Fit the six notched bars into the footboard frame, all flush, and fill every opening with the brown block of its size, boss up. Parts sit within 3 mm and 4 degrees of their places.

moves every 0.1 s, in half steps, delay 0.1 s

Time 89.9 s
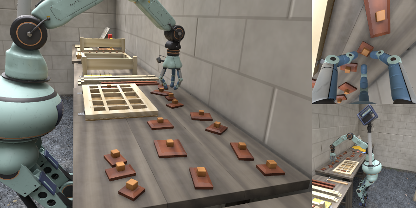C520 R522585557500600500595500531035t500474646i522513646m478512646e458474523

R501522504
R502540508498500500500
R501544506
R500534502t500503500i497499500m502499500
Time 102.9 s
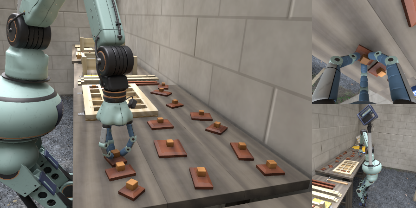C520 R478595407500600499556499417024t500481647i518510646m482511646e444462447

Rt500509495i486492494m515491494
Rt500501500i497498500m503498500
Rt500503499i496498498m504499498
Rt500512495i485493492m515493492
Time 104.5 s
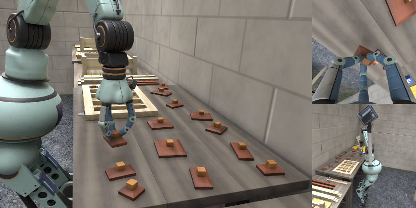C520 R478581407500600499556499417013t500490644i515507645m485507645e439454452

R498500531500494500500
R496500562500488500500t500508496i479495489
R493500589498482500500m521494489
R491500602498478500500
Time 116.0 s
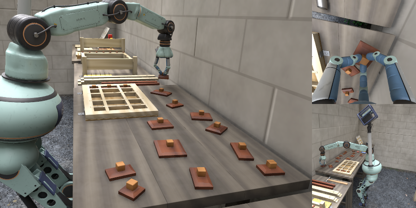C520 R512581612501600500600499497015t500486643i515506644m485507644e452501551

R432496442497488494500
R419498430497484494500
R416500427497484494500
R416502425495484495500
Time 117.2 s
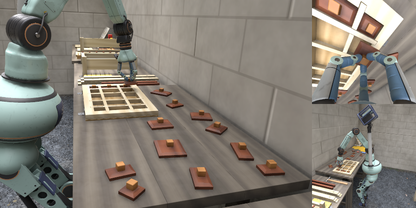C520 R468583571515599497595486528015t500486643i514507644m485507644e429451530

R497520496
R500508500
R500500500
hold
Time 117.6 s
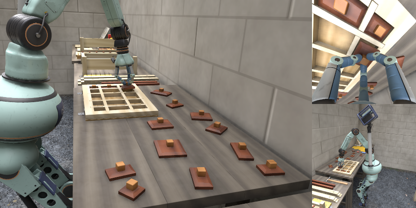C520 R466587569515599496595487529015t500487643i514507644m485507644e430452531

hold
Rt500512494
hold
hold
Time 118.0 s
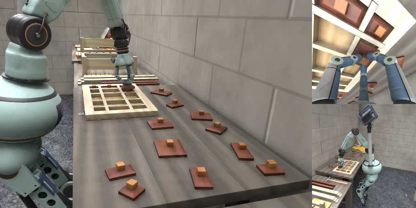C520 R466587569515599496595487529015t500487643i514507644m485507644e430452531

R500508502500498498500
R500514502502498498500
R497512505502500498500
R493506505t500511494i472491481m528491482
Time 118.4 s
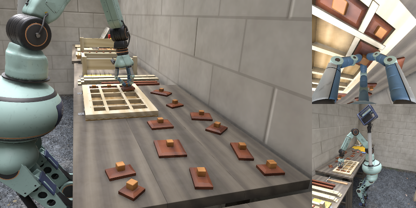C520 R466589569516599497594486530015t500486643i514507644m485507644e430453532

R494508501503500506500
R502512498505500513500
R506516497507500517500
R507520496507500517500
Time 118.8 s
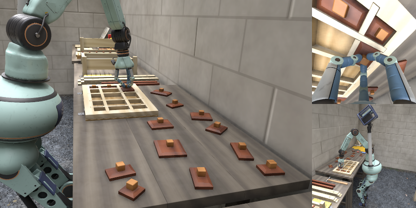C520 R465591570510599499595490529015t500487643i514507644m485508644e432454532

R506518497
R504512499503500504500
R500508500i471491481
hold
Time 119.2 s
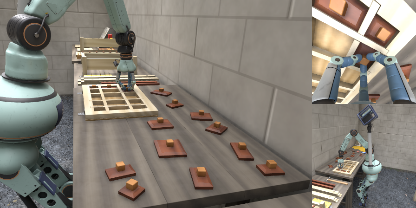C520 R466594570504600502595495529015t500487643i514507644m485507644e436457532

Rt500510495
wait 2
Rt500505498i485495492m515495492
Rt500500499i499500500m501500500
R500494500t500498500i501501500m498501500
R500482500t500496500i502502500m497502500
R504466501500502500500
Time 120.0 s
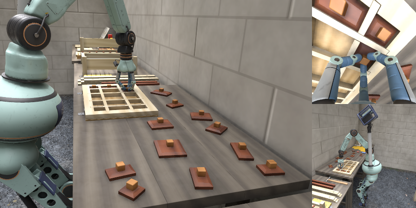C520 R466594569504600502596495529019t500485643i516508645m483508645e436457532

R511456502500506500500
R527460505500514500500t500497501i502501501m500501501
R549478511500526502500t500495502i503502501m498502501
R566492516500534502500t500495503i504503502m498502502
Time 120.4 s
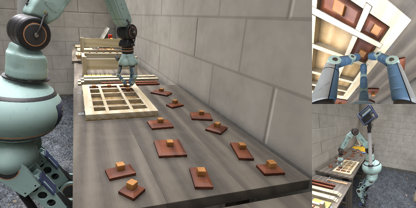C520 R468587570504600502596495526023t500482643i517509644m481510644e433453529

R571498517500536502500t500496502m498502501
R570500515500536502500t500497501m498502501
R570500515500536500500
R570500515500536500500
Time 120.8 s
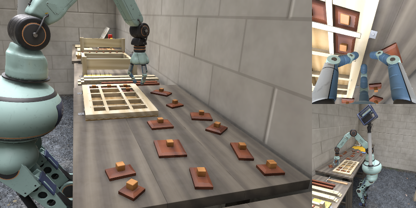C520 R484585574502600501600498498032t500476646i521512646m479512646e440459530

R573500516500536502500
R572500514500536502500
R568500515500536500500
R560502513500532500500
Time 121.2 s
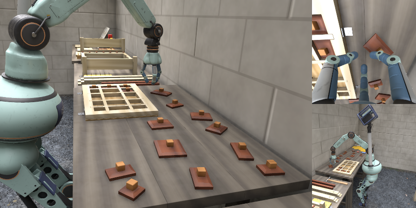C520 R499585577501600500596499471034t500475646i521512646m478513646e447467532

R547504509500524500500
R530504506500514500500
R513502504500506500500
hold
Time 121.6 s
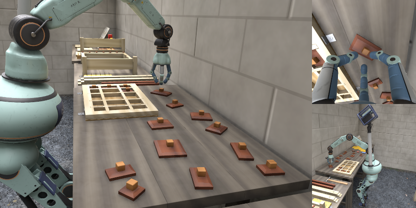C520 R509585579500600500589500454034t500475646i521512646m478513646e452475534

hold
hold
hold
R499520504
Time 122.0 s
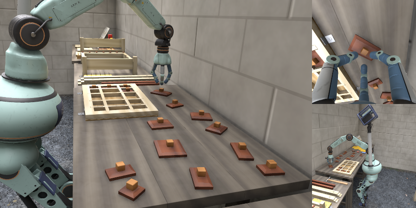C520 R510585580500600500588500453034t500475646i521512646m478513646e452475534

R500540508
R499544506
R500534502
R500524500t500505499i494497498m506497498
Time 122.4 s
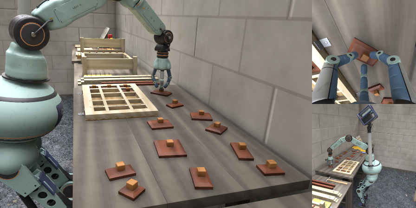C520 R509592581500600500588500453034t500475646i521512646m478513646e454479536

R500514500t500502500i498499500m502499500
Rt500506498i492495497m507496497
R500502500t500499501i501501501m498501501
Rt500504499i495497498m505497498
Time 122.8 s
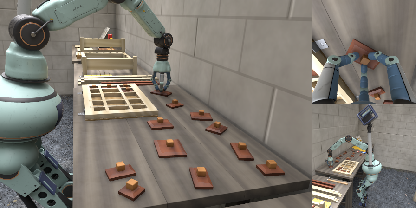C520 R509595581500600500588500453024t500480645i517509645m482510645e455481536

Rt500511495i487493493m514492493
Rt500520490i476486485m524486485
Rt500518490i475487483m525486483
R500498500i475488483
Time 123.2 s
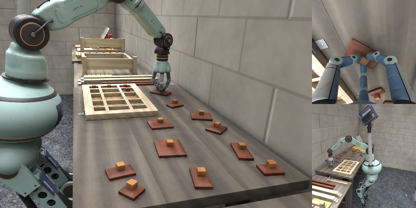C520 R509595581500600500588500453015t500486643i515506644m484507644e455481536

R500492500t500514492m525489484
R500480500
R500462500
R500446500m525490484
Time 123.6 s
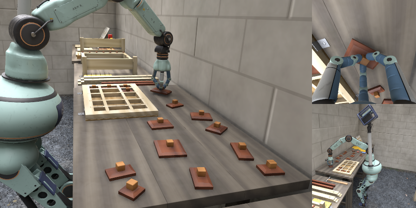C520 R509594581500600500588500453014t500487643i514506644m485506644e454480536

R500442500
R500448500
R500470500i474490483
hold
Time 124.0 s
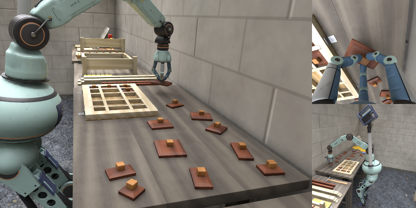C520 R510582581500600500588500453014t500487643i515506644m485506644e452474534

hold
hold
Rm526491484
R488500490500508500500
R468500472498520500500
